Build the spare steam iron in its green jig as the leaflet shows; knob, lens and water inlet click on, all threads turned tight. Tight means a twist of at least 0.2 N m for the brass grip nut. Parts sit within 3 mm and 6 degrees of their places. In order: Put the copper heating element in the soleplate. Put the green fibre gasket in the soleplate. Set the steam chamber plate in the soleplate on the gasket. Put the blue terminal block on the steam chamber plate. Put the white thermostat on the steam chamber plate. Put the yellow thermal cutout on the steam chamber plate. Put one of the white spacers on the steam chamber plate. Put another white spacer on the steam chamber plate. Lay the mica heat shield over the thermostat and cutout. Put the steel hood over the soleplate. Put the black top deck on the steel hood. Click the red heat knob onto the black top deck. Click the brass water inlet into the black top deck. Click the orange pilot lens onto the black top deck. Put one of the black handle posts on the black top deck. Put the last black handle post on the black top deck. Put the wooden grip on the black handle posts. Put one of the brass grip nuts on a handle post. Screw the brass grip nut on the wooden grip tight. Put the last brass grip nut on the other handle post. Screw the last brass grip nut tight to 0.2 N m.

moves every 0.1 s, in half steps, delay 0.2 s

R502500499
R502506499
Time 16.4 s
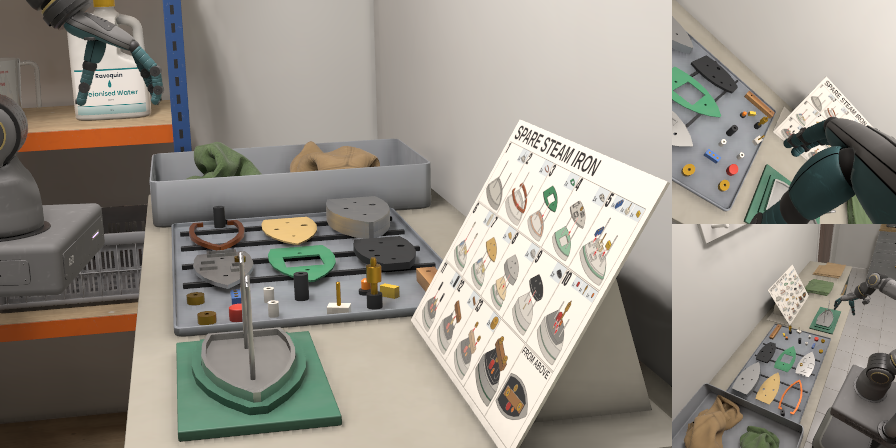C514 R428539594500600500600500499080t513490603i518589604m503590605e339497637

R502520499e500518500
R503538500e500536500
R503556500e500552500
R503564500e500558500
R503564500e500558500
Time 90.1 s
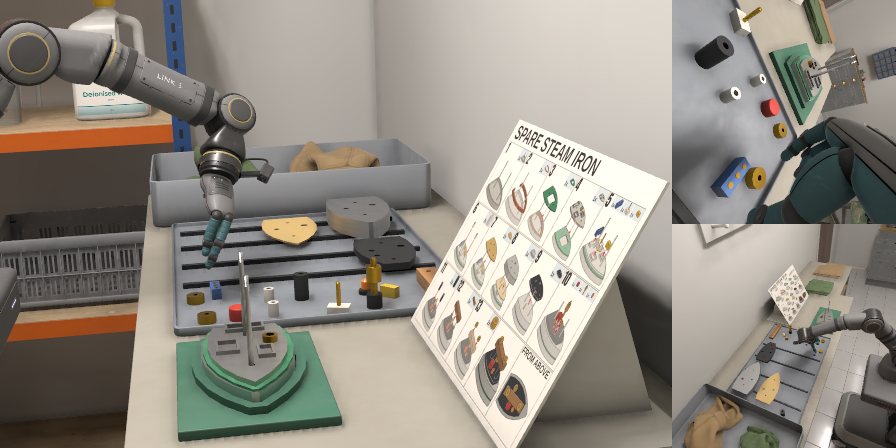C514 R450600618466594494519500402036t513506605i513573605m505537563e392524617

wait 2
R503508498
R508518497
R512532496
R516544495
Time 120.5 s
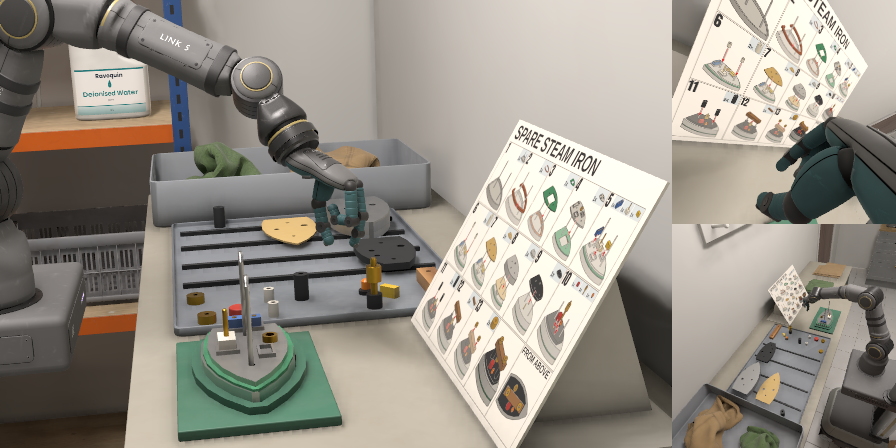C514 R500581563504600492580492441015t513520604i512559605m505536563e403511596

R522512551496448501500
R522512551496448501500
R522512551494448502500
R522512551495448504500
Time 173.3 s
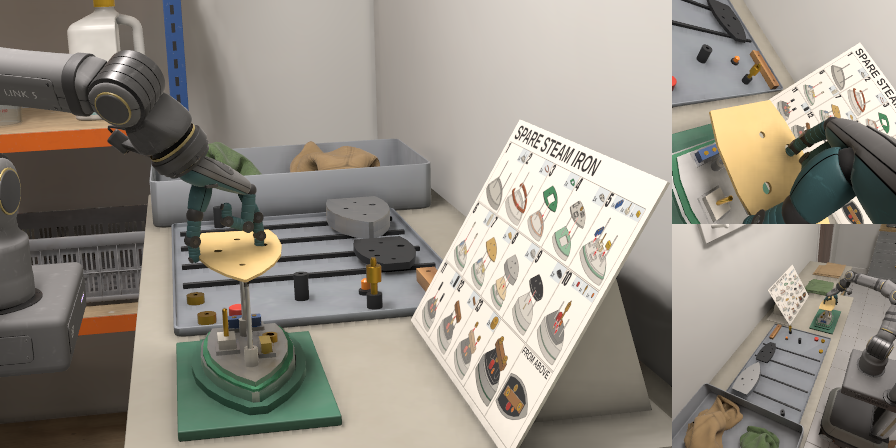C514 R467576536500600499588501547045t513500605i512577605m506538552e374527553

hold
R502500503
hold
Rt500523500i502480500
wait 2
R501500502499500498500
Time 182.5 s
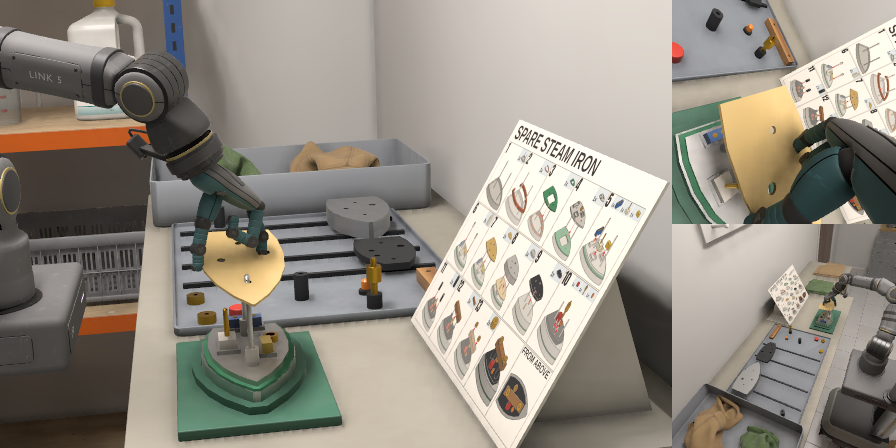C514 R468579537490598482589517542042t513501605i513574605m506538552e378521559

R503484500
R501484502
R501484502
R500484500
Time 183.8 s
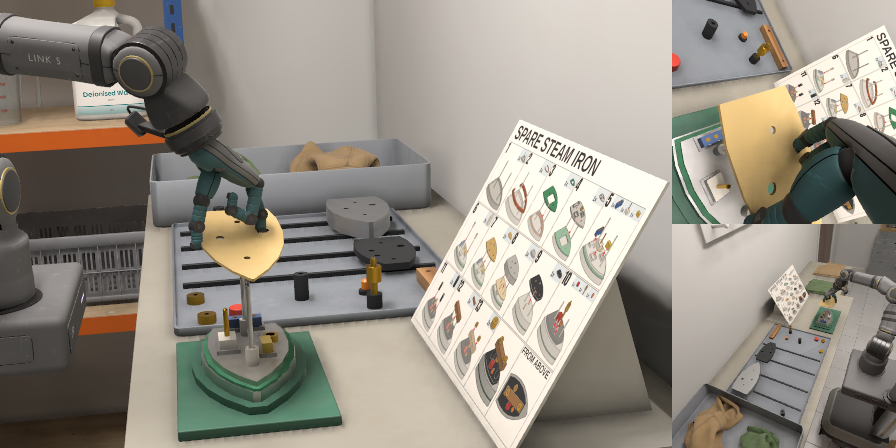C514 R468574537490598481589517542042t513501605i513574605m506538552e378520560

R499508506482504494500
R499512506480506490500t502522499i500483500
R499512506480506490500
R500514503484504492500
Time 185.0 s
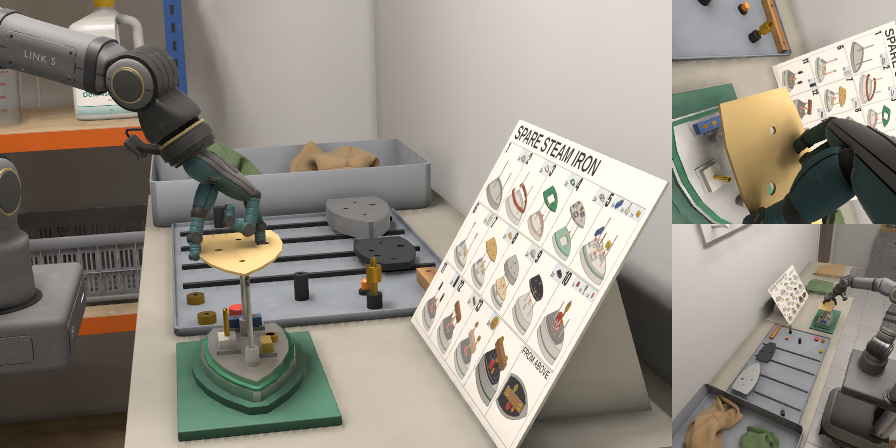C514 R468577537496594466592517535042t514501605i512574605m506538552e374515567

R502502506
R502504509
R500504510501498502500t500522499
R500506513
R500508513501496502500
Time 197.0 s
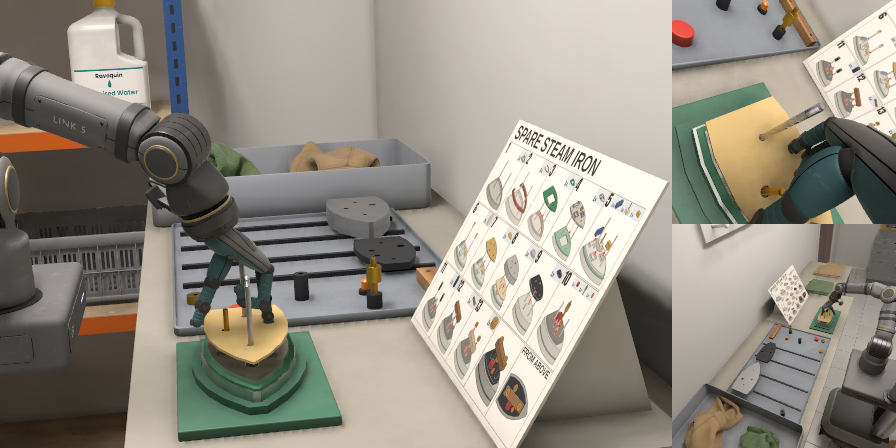C514 R468598538479597488589524540053t513494605i512584605m506537562e384526554

R501484502
R501484502
R501484502
R500484500
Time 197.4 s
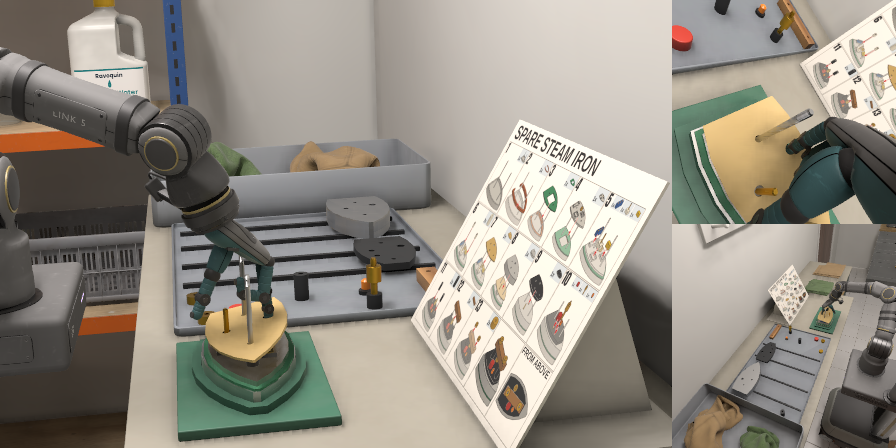C514 R468595538479597488589524540053t513494605i512584605m506537562e384525555

R500484500
R500484500i500501499
hold
Ri501502499
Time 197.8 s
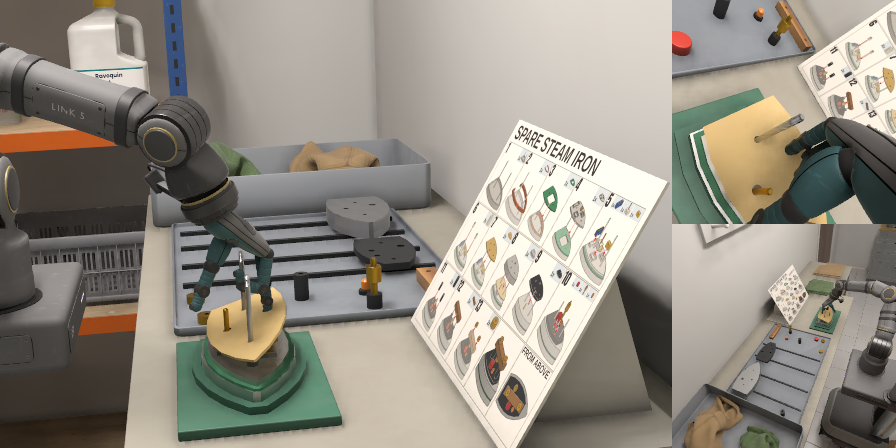C514 R468593538479597488589524540053t513494605i512583606m506537562e384525556

hold
Ri500503499
hold
hold
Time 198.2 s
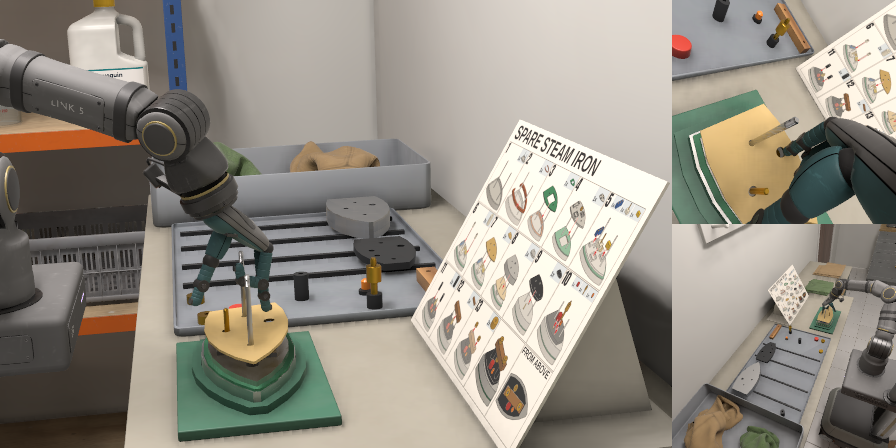C514 R468592538479597488589524540052t513494605i513581606m506537562e384525556

hold
hold
R501496502i500504499
R502484503
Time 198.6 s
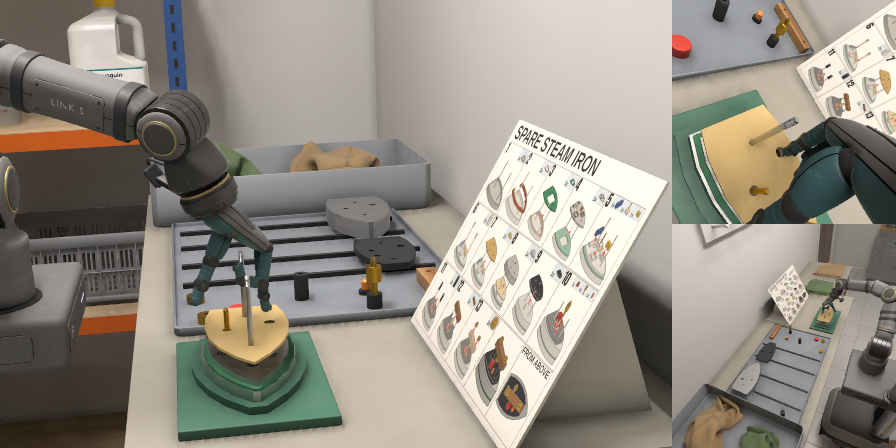C514 R468592538479597488589524540052t513494605i513581606m506537562e384525556

R503466508i500503499
R506450523502500499500
R510440545
R517448580503500498500e495472532
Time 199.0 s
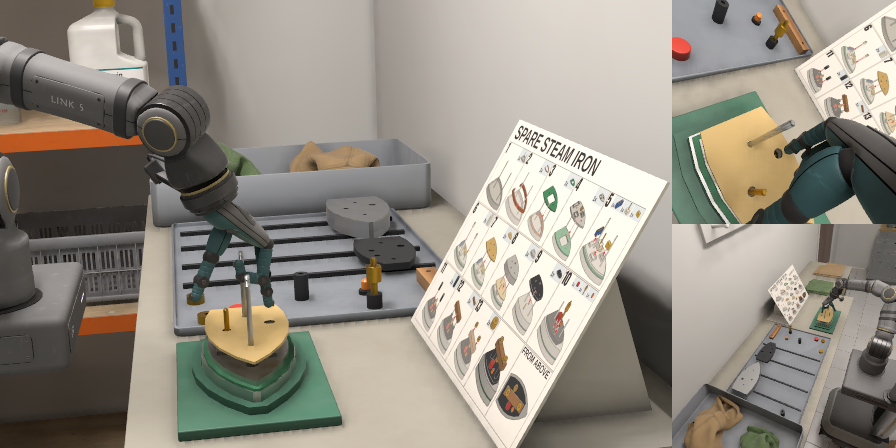C514 R468589538479597488589524540053t513494605i513583606m506537562e383523557

R523464610505500496500e497470535
R527486629505500496500
R529500637505500496500
R530508642505500496500
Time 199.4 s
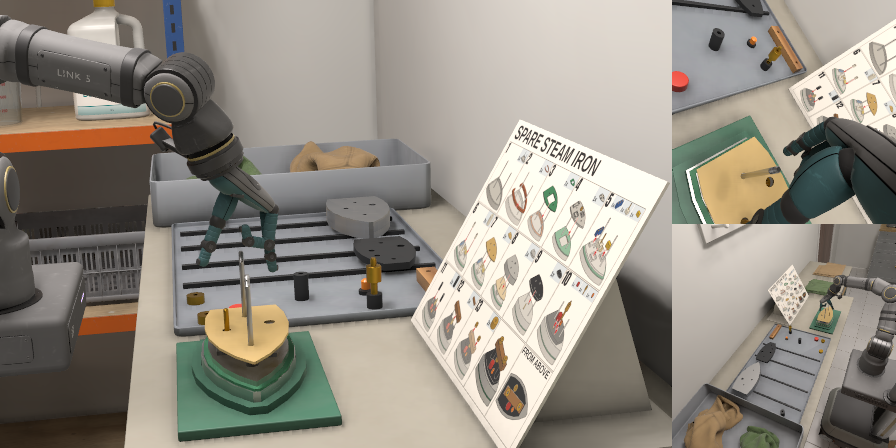C514 R471581551480598490589522540052t513494605i513582606m506537562e383518563

R530512642506500495500
R529512640506500495500
R529514640505500493500
R527512641505500493500
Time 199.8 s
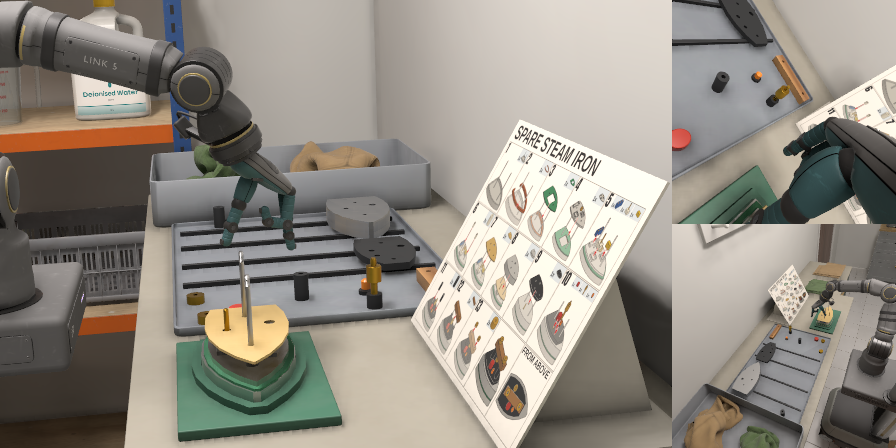C514 R475582573483598492589519540052t513494605i513582606m506537562e386514570

R527512641505500493500
R529512640
R529512640506500495500e544498537
R530512642506500495500e547502537
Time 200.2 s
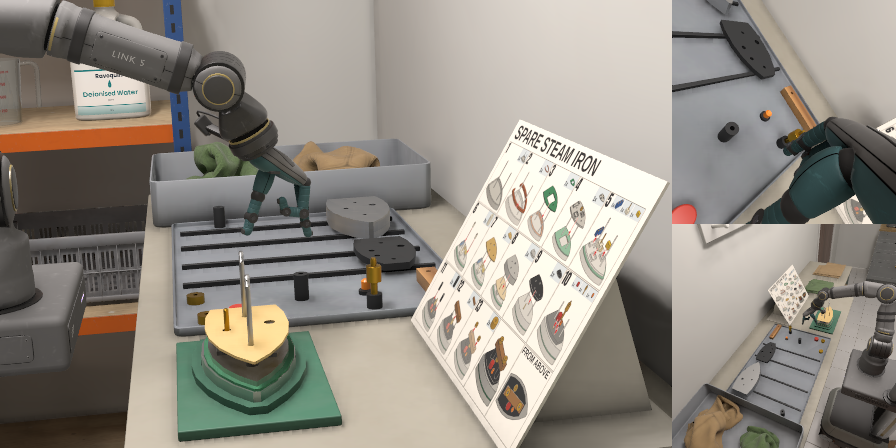C514 R480584595486599494590515541052t513494605i513582606m506537562e390512577

R529512640506500495500e550504537
R529512640505500493500e555506544
R529512640505500493500e556510548
R529514640505500493500
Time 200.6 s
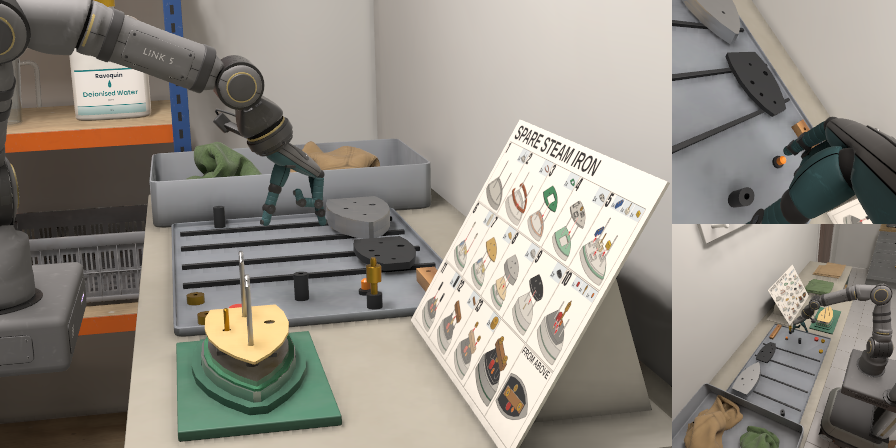C514 R485587618488599497590512541052t513494605i513582606m506537562e398512583

R530512642505500493500
R530512642505498493500
R529512643
R527512641505498493500
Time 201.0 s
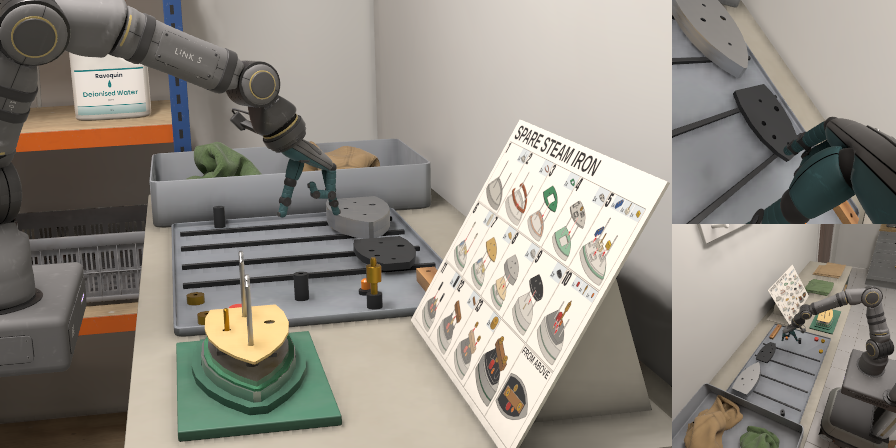C514 R489588637490600499591509541053t513494605i513583606m506537562e405514589

R527512641506500495500
R527512641506500495500
R529512640505500493500
R529512640505500493500
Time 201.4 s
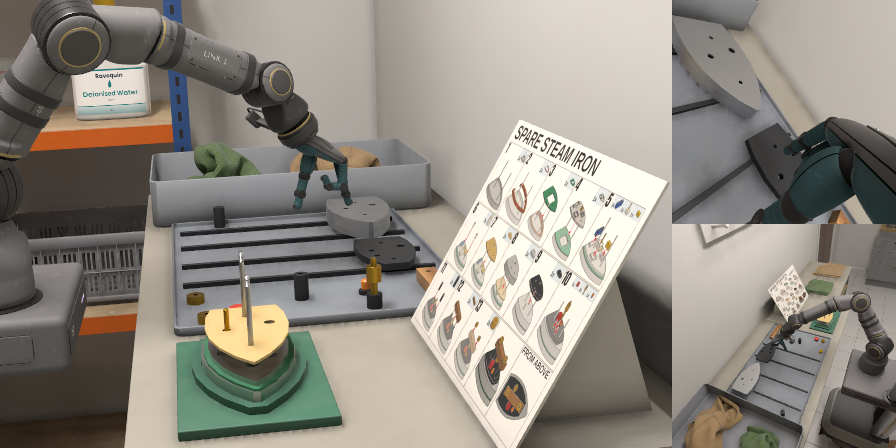C514 R494591662493600502591505542053t513494605i513583606m506537562e417520603

R529514640505500493500
R529514640505500493500
R528512639505500493500
R525510625
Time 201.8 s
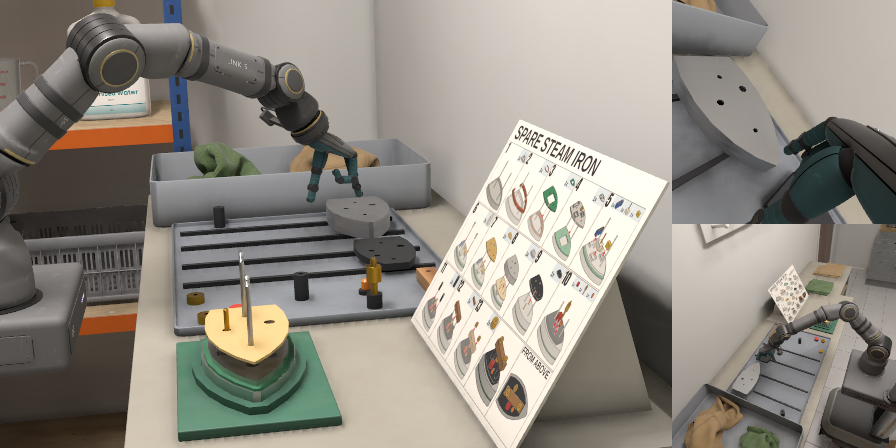C514 R498592682495600504591502542053t513494605i513583606m506537562e422527613

R521508608503500495500
R517508580
R512506557503500498500
R508504532503500498500
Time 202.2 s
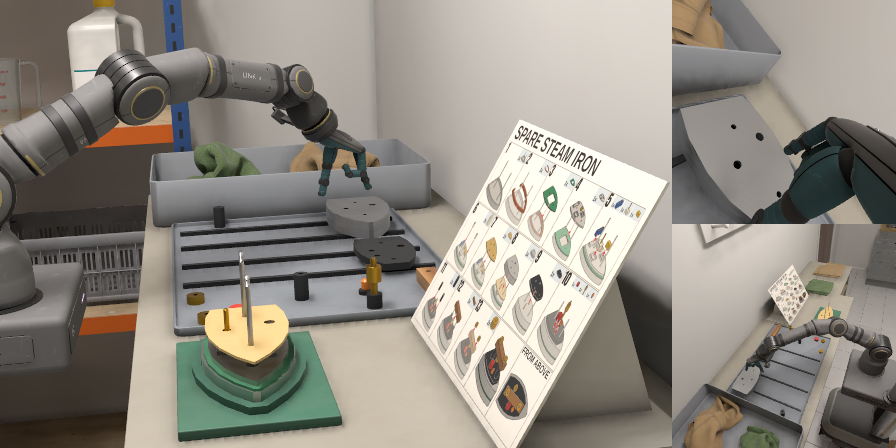C514 R502594703498600506591499542053t513494605i513583606m506537562e426541630

R504500515
hold
hold
hold
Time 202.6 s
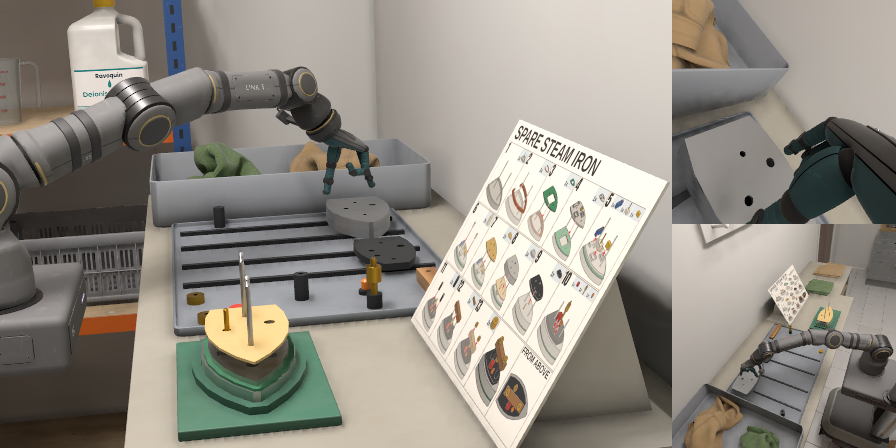C514 R504595710499600507591498542053t513494605i513583606m506537562e426551638

hold
hold
R500498497
R499498496
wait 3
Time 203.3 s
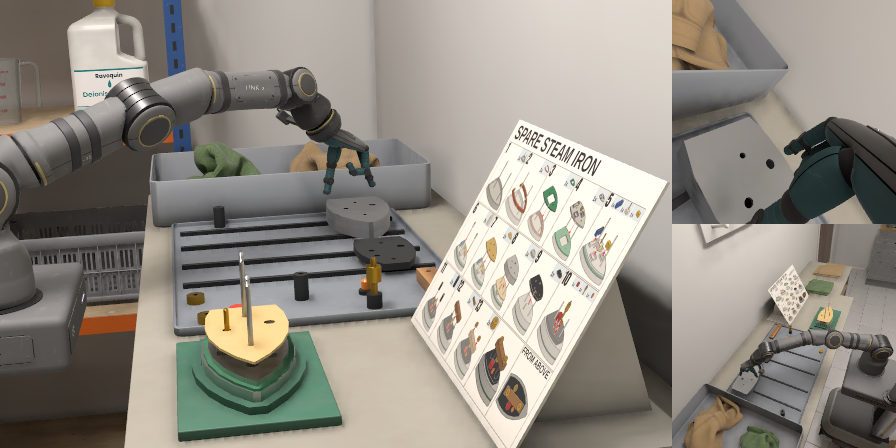C514 R504595710500600508591497542053t513494605i513583606m506537562e426550637

hold
R500508497
R499518498
R498532497
R498544497
R502546499
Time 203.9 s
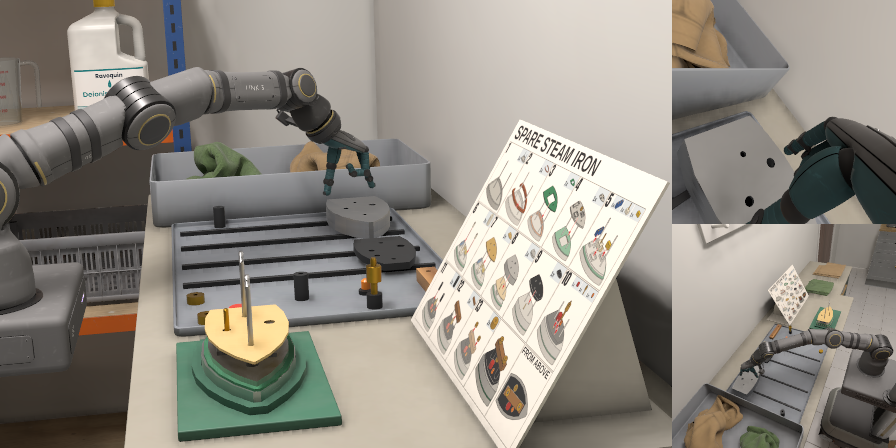C514 R504597710499600507591497542053t513494605i513583606m506537562e426550637

R504544499
R504534499
R502522499
R502516499
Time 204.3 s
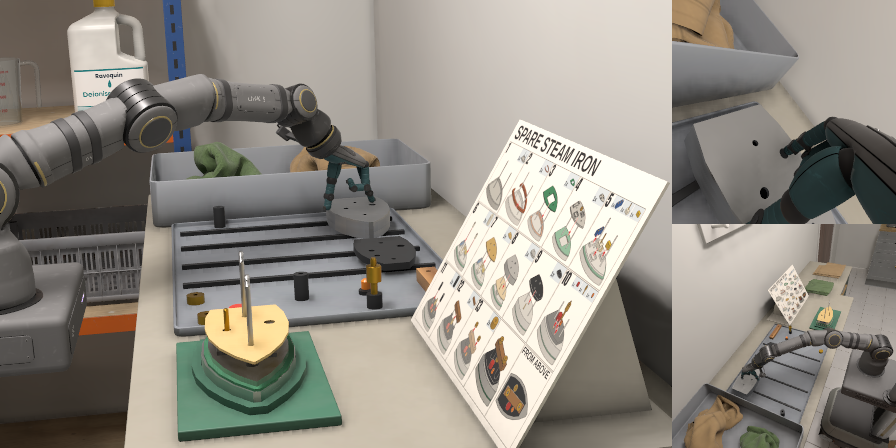C514 R504604710499600507591497542053t513494605i513583606m506537562e427552637

R502516499
hold
hold
R500504497
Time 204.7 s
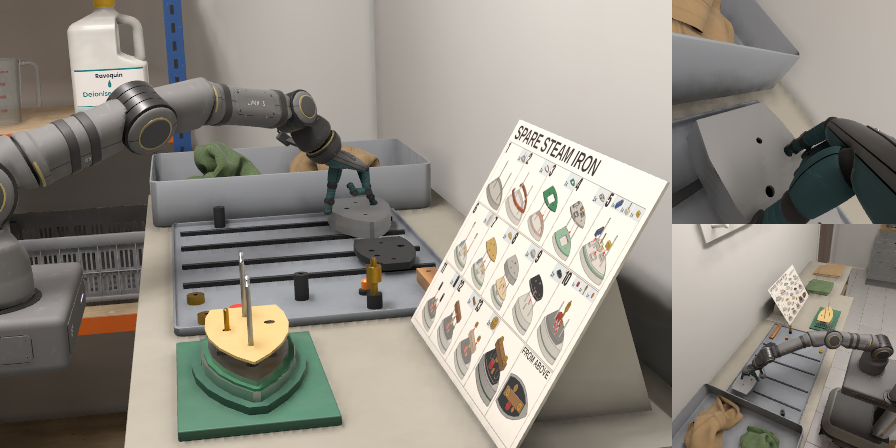C514 R504604711501600509591495542054t513494604i512585605m506537562e427552637

R500496497
R499494496
R496496495i501500499
R496500495i501500499
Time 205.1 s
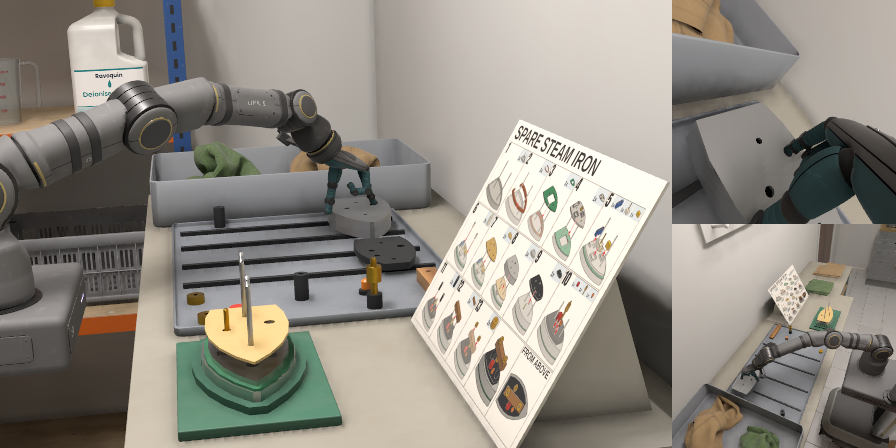C514 R504604710501600508591496542054t513494604i513584605m506537562e427552637

R498504497i500501499
R500506497
R500508497i500503498
R500510497i500503498
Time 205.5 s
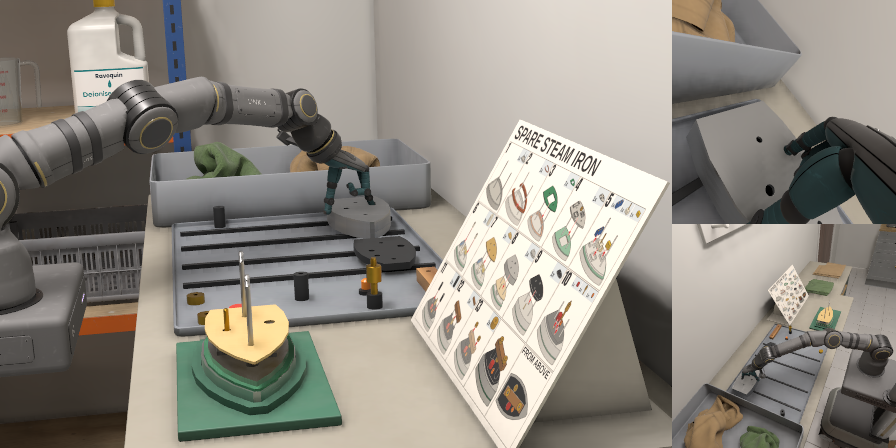C514 R504605710500600508591497542053t513494605i513582606m506537562e427551637

R500510497i500504498
Ri500504498
Ri500504497
Ri500504497
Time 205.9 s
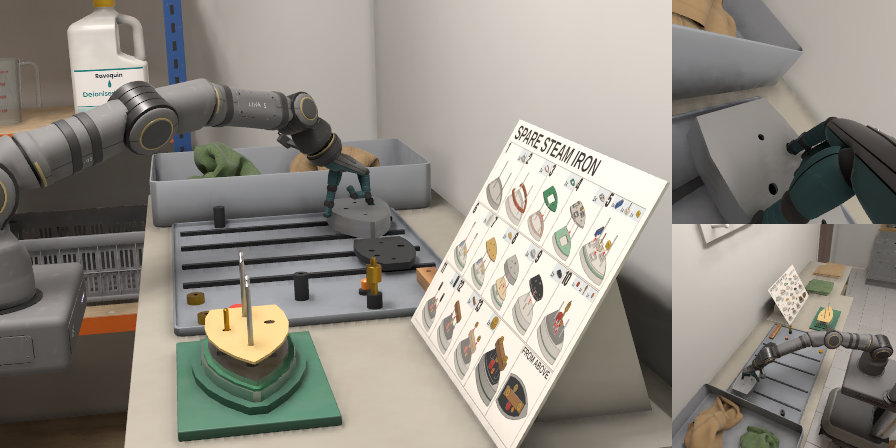C514 R504606710500600508591497542054t513493604i513583606m506537562e427552637

Ri500504497
hold
Ri499500500
Ri500498501
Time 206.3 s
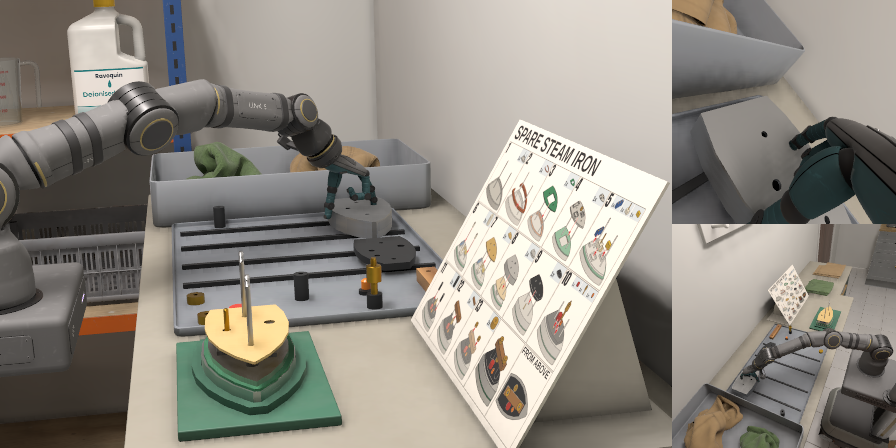C514 R504606710499600507591497542055t513494605i513587603m506537562e427552637

Rt500505500i500486502
Ri500487502
Rt500502500i500495502
Rt500513502i501485502m500500499
Rt501528502i502473500m500500497
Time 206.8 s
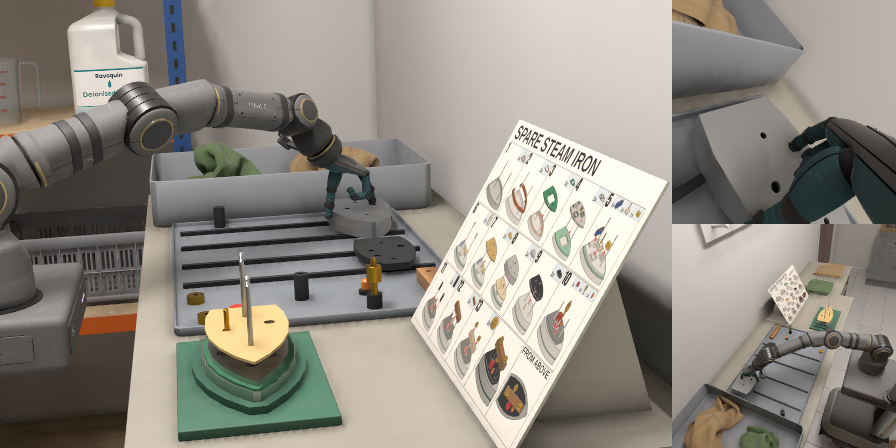C514 R504606710499600508591497542051t513495604i513581604m506537562e427552637

Rt502538499i503464495
Rt501537499m500500497
Rm500500497
Rt501535499i502466496
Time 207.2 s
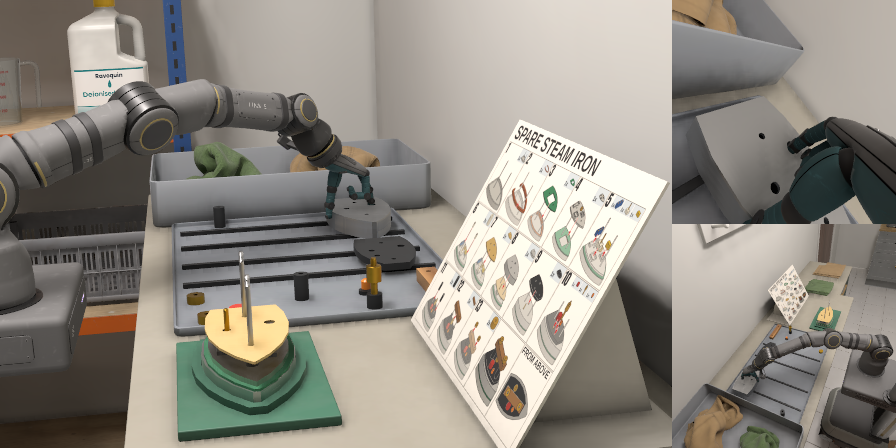C514 R504606710500600507591497542048t513497605i513578605m506537559e427552637

Rm500500497
hold
hold
R499492498t503536499m500500498
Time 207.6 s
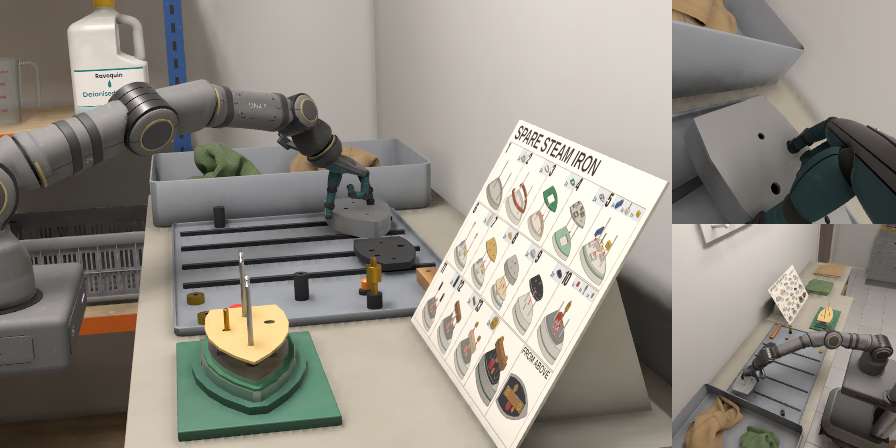C514 R504606710499600507591498542048t512497605i514578605m506537555e427552637

R499484498
R500472500
R502462499t503536499m500501499
R502460499
R500462497
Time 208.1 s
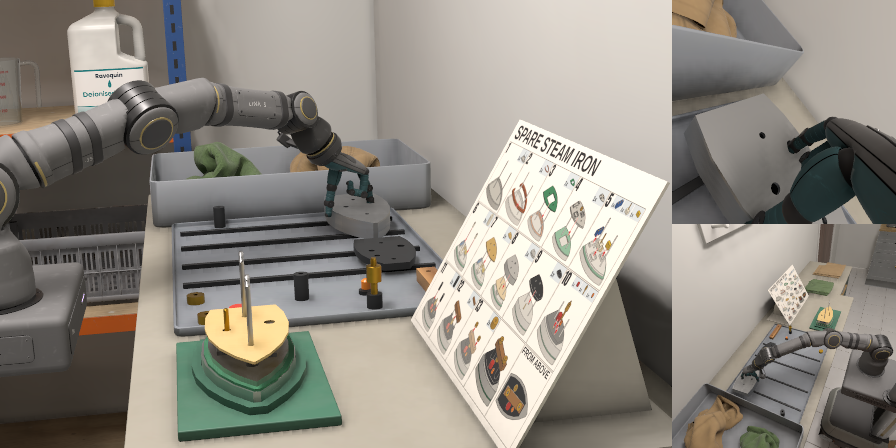C514 R504604710499600507591498542048t512497605i514578605m506537554e427551637

R499472498
hold
hold
hold
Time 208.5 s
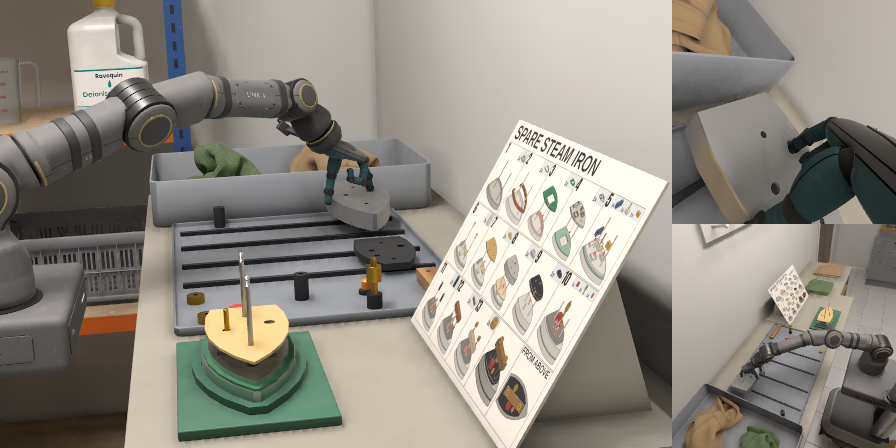C514 R504600710499600507591497542049t513497605i514578605m506538553e426550637

R500498497
Rt503536499
hold
R499496496
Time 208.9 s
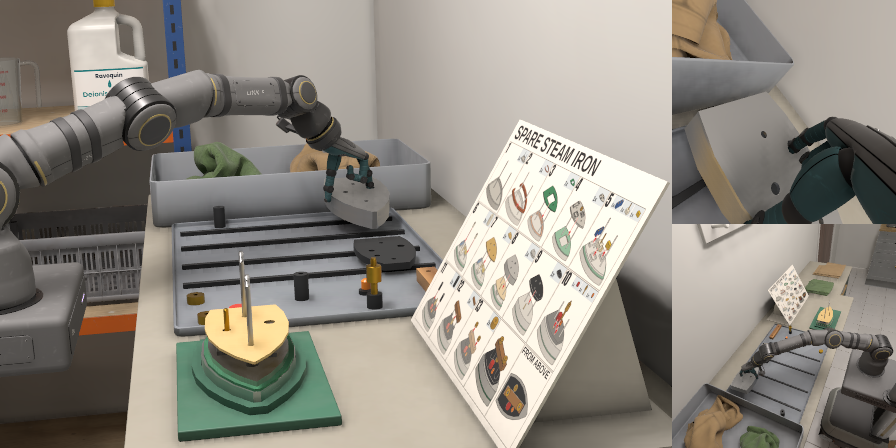C514 R504599710499600508591497542049t513497605i514578605m506538553e426550637

R497486487e506484482
R496474475
R491464453
R486458430499500498500
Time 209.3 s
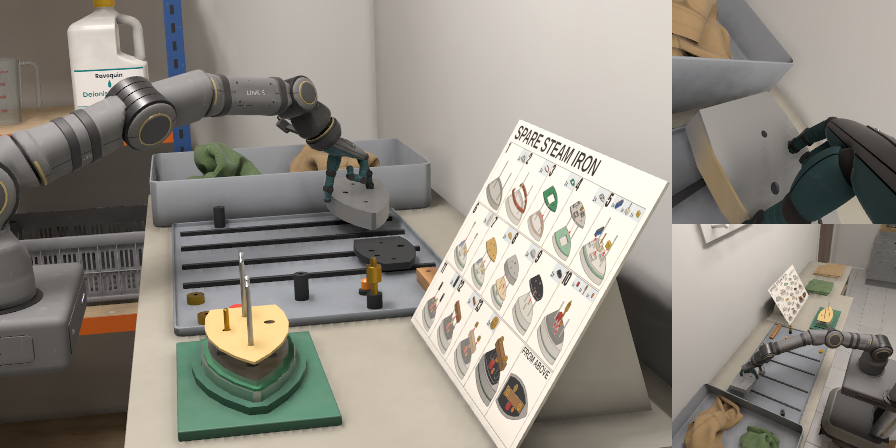C514 R504598709499600507591497542049t514496605i514578605m506538553e427548635

R480456404
R476458382497502500500
R470458368
R469460364497502500500
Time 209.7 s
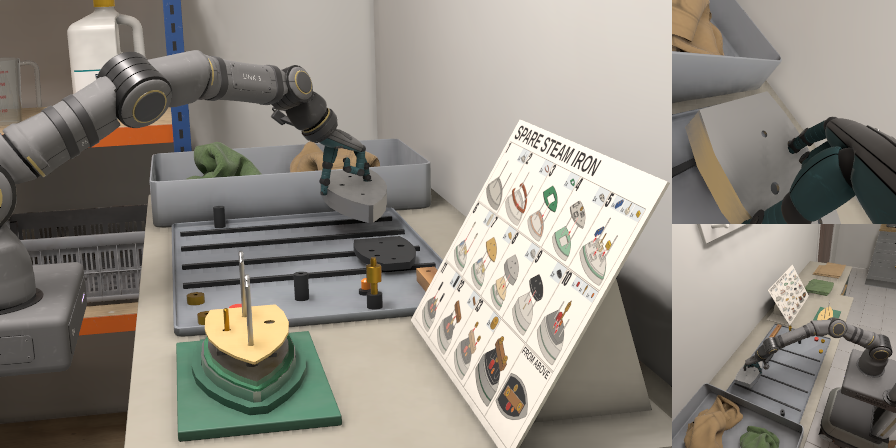C514 R502593701500600507591497542049t514496605i514578605m506538553e426538627

R470460361496502501500
R471460363
R471460363496502501500
R471460363e432450424
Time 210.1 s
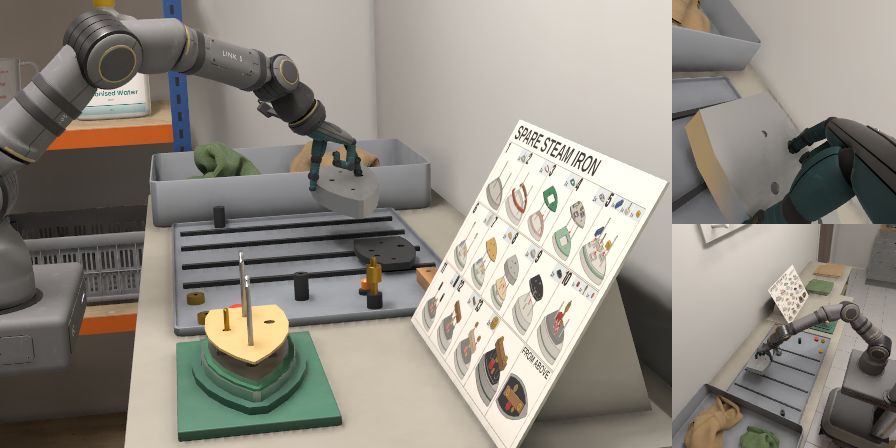C514 R497586678501600506591497541049t514496605i514578605m506538553e417520608

R471460363497502500500
R471462363
R472460364497502500500
R472460364
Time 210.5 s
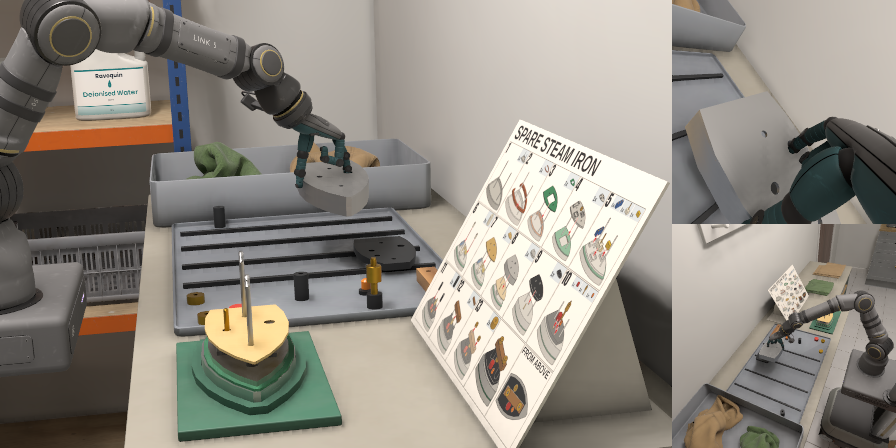C514 R493581659501600505591497540049t514496605i514578605m506538553e408514599

R472460364497502500500t503537499i501467496
R474460363e427480471
R472460364497500500500e432486472
R474460363497500500500e438492467
